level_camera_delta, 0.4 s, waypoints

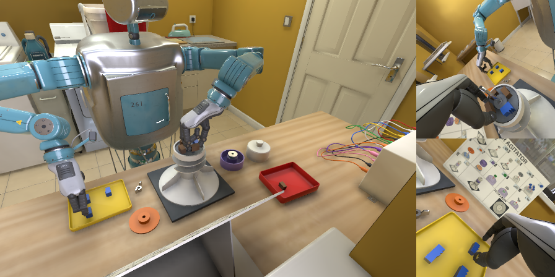R -316 483 371, 0 100 0, 52 0 -85, 18, tips 15 24 124, 15 70 125, 7 43 74. L -24 347 483, 0 100 1, 87 0 50, 9, tips 15 -29 124, 15 -62 125, 7 -44 66. Base. Camera 1328, 2 56 83, 100 -4 0

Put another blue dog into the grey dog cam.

R503523501500502500499t500503500i500498500m500500500 L528473503499473499491t501484495i502515495m500500497 B500500500
